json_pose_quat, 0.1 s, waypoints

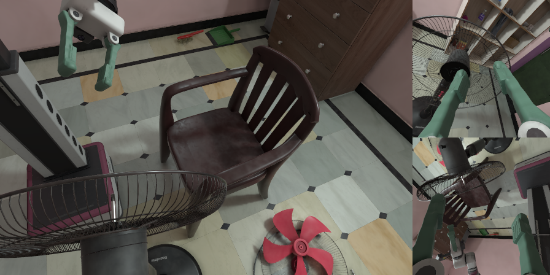R 526 53 1223, -9 40 -91, -68 -69 -24, 100. L 372 343 1134, 91 -32 -28, -1 -68 73, 38. Camera 696 385 1379, -51 27 -82, 39 92 6
{"right": {"position": [0.526, 0.053, 1.223], "rotation": [0.176, -0.912, 0.352, 0.117], "gripper": 0.100}, "left": {"position": [0.372, 0.343, 1.134], "rotation": [0.341, 0.771, 0.211, 0.495], "gripper": 0.038}}

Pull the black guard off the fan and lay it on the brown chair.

{"right": {"position": [0.527, 0.053, 1.223]}, "left": {"position": [0.391, 0.340, 1.138], "rotation": [0.347, 0.763, 0.298, 0.456]}}
